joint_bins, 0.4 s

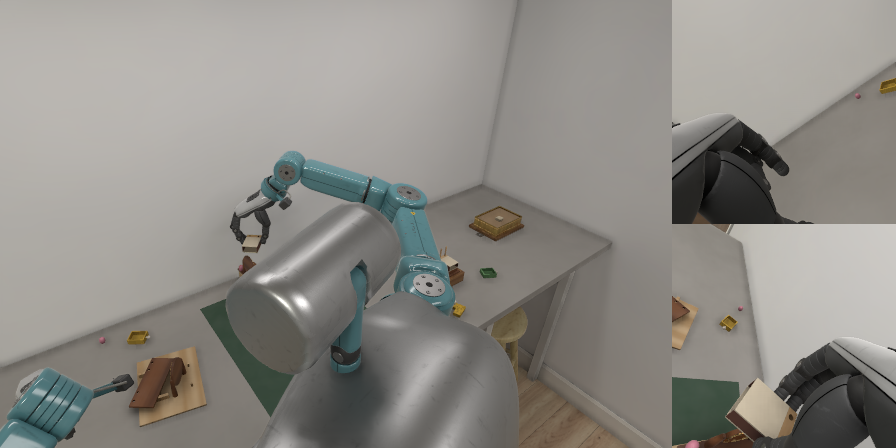R joints 109 63 -84 86 96 -67 -5, 592 -351 234, 0 0 -100, 88 47 0, 34, tips 15 21 124, 21 70 125, 4 70 125. L joints 90 56 -66 131 50 -85 65, 519 198 213, 21 -2 -98, -97 9 -21, 33, tips 15 -14 124, 16 -80 126, 6 -44 74. Torso joints 236. Base. Camera -96 330 844, 46 -72 -51, -84 -54 1

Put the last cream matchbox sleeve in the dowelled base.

128 128 128 128 128 128 128 52 128 128 128 128 128 128 128 128 128 128 129 128 128 128 129 128 89 128 128 128 128 128 128 128 128 128 128 94 49 101
